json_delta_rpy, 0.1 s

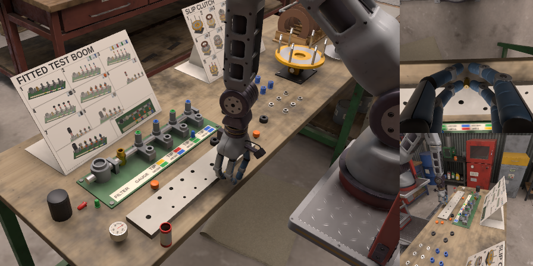R 567 57 836, -1 0 -100, 1 100 0, 6, tips 18 -12 146, 18 11 146, -18 13 147, -18 -13 147. Base. Camera 162 734 1576, 48 -63 -61, -78 -63 3

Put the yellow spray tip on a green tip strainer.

{"arm": {"position": {"x": 16.8, "y": 5.1, "z": 9.0}}}
